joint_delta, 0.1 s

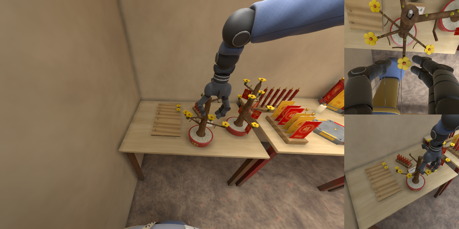R joints 134 38 -120 128 -69 26 -94, 594 -174 337, 1 0 -100, 0 -100 0, 51, tips 0 -37 177, 15 36 178, -15 35 178. Torso joints 555. Base. Head 3 41. Camera 140 -2 719, 75 4 -66, 5 -100 0

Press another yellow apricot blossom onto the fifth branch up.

R500467517462496526490509t500496500i500504500m500505500 B500500500
